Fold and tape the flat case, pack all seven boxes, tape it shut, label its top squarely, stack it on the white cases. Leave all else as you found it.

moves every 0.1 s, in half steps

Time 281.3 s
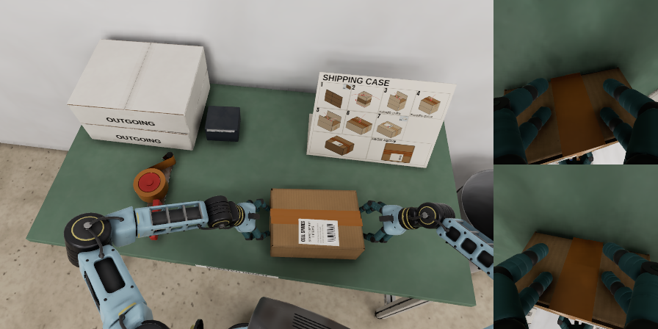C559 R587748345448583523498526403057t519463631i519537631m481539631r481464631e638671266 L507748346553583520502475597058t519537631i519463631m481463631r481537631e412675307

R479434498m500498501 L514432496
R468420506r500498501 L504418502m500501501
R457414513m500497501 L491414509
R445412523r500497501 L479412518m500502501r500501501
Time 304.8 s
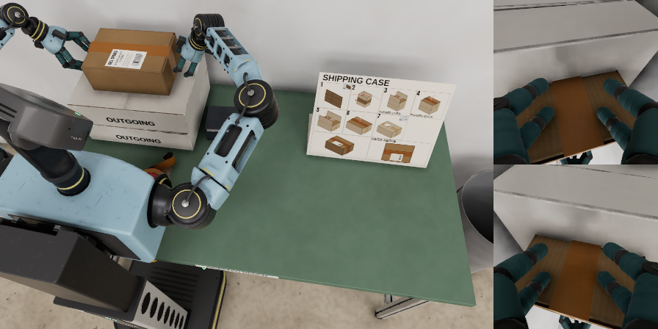C559 R444696464450582527490526404060t519462631i519538631m481534631r481462631e503652379 L358696474555582516510475596059t519538631i519462631m481466632r481534631e302663393

R543454491t500495500i500505500m500508500r500496500 L460452499t500505500i500495500m500492500r500508500
R541426490t500494500i500506500m500509500r500494500 L462426500t500506500i500494500m500491500r500510500
R540402492 L463404501
R538388493t500492500i500508500m500510500r500492500 L465388502t500508500i500491500m500491500r500510500
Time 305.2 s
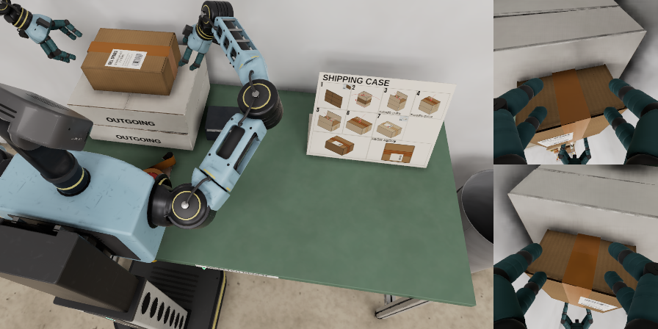C559 R451684463450582528490526404071t519456631i519543631m481543631r481456631e506649377 L352684474555582516510474596070t519544631i519457631m481457632r481543632e302661393

R535382494t500495500i500506500m500506500r500495500 L468380501t500506500i500494500r500507500
R535380494t500491500i500510500m500511500r500490500 L468378501t500510500i500490500m500490500r500510500
R535384494 L470384500
R524416492m500506500 L479416498
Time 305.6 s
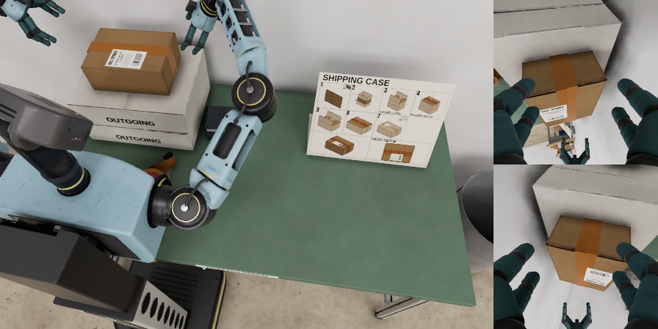C559 R456665463450582527490526404090t519447631i519553631m481553631r481447631e502643376 L346665475556582516510475596090t519554631i519448631m481448632r481552632e308654396

R514452494 L490452497
hold
Li500499500
hold
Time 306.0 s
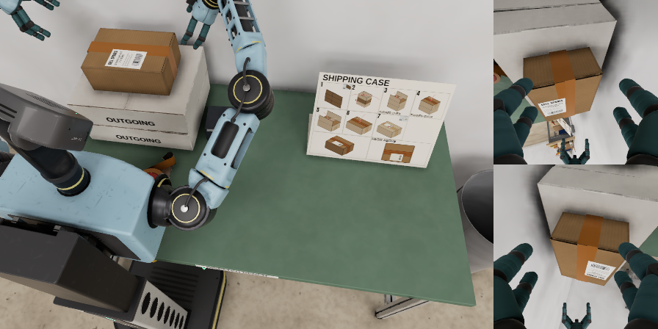C559 R457661463450582527490526404092t519446631i519554631m481554631r481446631e501641376 L345662475555582516510475596092t519555631i519446631m481446632r481554632e310651398

hold
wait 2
R505500496 L505498496
hold
hold
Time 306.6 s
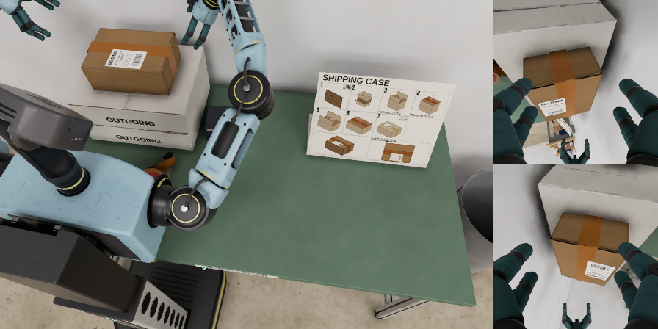C559 R458661463450582527490526404092t519446631i519554631m481554631r481446631e501641376 L345662475555582516510475596093t519555631i519446631m481446632r481554632e310651397

L503498495
hold
hold
hold
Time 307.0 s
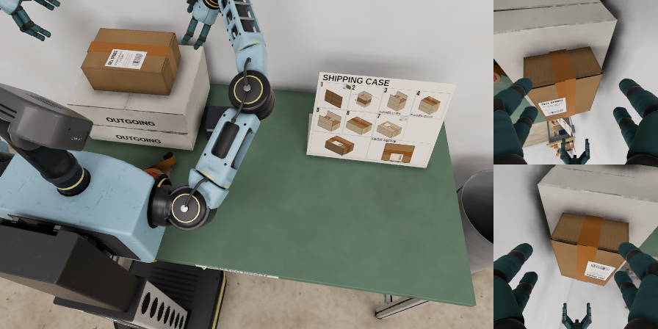C559 R458661463450582527490526404092t519446631i519554631m481554631r481446631e501641376 L345662475555582516510475596093t519555631i519446631m481446632r481554632e310651397

hold
hold
hold
hold
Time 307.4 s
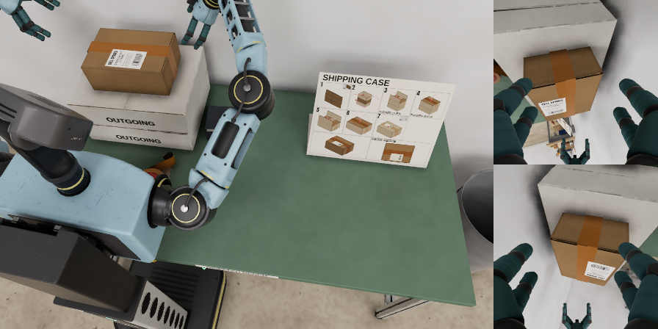C559 R458661463450582527490526404092t519446631i519554631m481554631r481446631e501641376 L346662475555582516510475596093t519555631i519446631m481446632r481554632e310651397

done
